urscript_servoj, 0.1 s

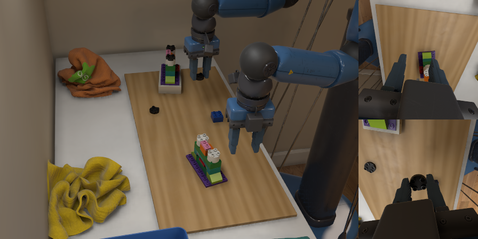R joints -22 -8 109 -1 -101 105, 362 -104 132, 0 -1 -100, -99 -12 0, 31. L joints 16 -8 118 0 -110 69, 364 296 181, 0 -1 -100, 100 -9 0, 43. Torso joints 782. Base. Camera 693 989 825, -19 -77 -61, -98 22 4
servoj([-0.3865, -0.1411, 1.9008, -0.0105, -1.7642, 1.8370]) # right
rq_move(172) # right
servoj([0.2827, -0.1431, 2.0600, 0.0069, -1.9193, 1.2050]) # left
rq_move(138) # left
set_torso([0.782])
set_base([0.000, 0.000, 0.0000])

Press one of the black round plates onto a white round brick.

servoj([-0.5335, -0.0277, 1.7970, -0.0008, -1.7740, 1.9684]) # right
rq_move(254) # right
servoj([0.4953, -0.1540, 2.0699, 0.0052, -1.9206, 0.7911]) # left
set_base([0.000, 0.000, -0.0002])
